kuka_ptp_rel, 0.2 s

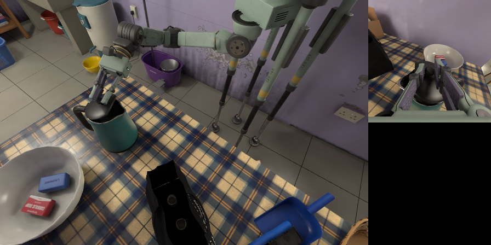R joints 56 76 -62 109 -102 53 -4, 851 87 251, 68 63 -37, 71 -68 15, 21. Torso joints 595. Camera 777 558 675, -24 -51 -82, -90 43 0

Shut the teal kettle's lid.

PTP_REL {A1 1.56, A2 -1.32, A3 -2.37, A4 3.92, A5 -6.60, A6 -2.40, A7 -1.63}
GRIP(15.8)
